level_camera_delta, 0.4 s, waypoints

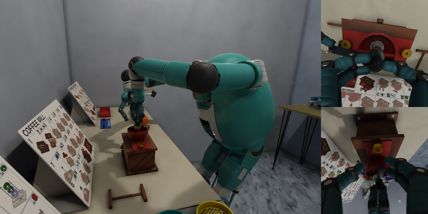R -131 266 862, 17 79 -59, 96 0 28, 38, tips 0 -28 145, 12 27 146, -12 27 147. L -95 253 771, -2 100 4, 37 5 -93, 16, tips 0 20 129, 12 -13 131, -12 -13 131. Base. Camera 442, 0 24 97, 100 -2 0

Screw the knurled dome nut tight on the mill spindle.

R500500500t500501500i500500500m500500500 L500500500500557500485t500480487i500518489m500518488 B500500500
